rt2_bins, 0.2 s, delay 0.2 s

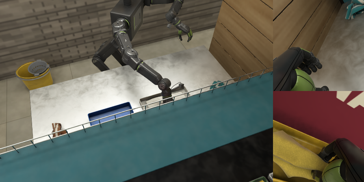R 589 -639 895, 11 11 -99, 53 -85 -4, 6, tips 16 37 123, 21 58 125, 4 59 124, -13 55 122, -27 57 109. L 498 1 1001, 17 0 -98, -98 5 -17, 41, tips 15 -19 124, 21 -75 125, 4 -75 125, -12 -75 121, -27 -77 110. Base. Camera 706 -1508 2164, -25 59 -77, 93 36 -2

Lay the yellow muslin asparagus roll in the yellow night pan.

0 129 127 128 128 128 134 255 128 128 128 128 128 128 128 128 128 128 128 128 128 128 128 128 128 128 128 128 128 146 128 128 128 128 128 128 128 128 128 128 128 128 128 128 128 128 128 128
